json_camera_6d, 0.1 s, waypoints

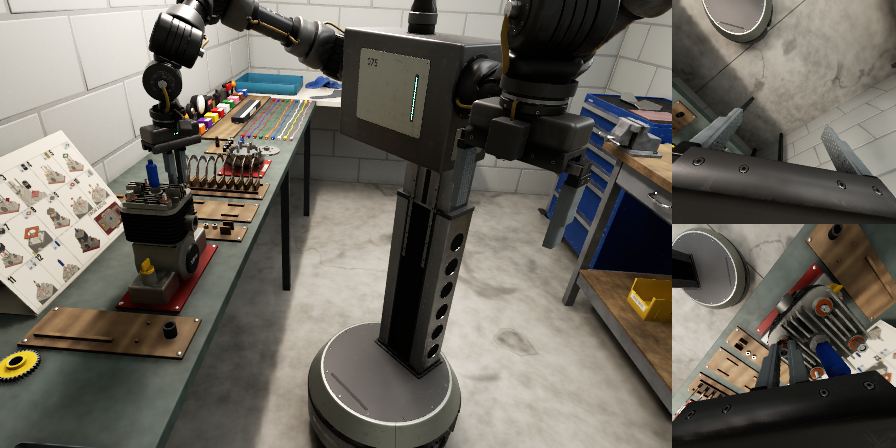R -349 -102 920, -5 87 49, -61 36 -70, 12. L 193 -12 483, -5 87 49, 63 40 -66, 110. Base. Camera 1442, 5 -87 -49
{"right": {"position": [-0.349, -0.102, 0.920], "rotation": [0.790, 0.331, -0.517, -0.612, 0.361, -0.704], "gripper": 0.012}, "left": {"position": [0.193, -0.012, 0.483], "rotation": [0.775, -0.276, 0.569, 0.631, 0.403, -0.663], "gripper": 0.110}, "base": [0.000, 0.000, 0.000]}

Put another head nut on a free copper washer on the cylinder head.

{"right": {"position": [-0.348, -0.101, 0.920], "rotation": [0.128, 0.489, -0.863, -0.991, 0.023, -0.134], "gripper": 0.000}, "left": {"position": [0.193, -0.012, 0.483], "rotation": [0.775, -0.276, 0.569, 0.631, 0.403, -0.663], "gripper": 0.110}, "base": [0.000, 0.000, 0.000]}
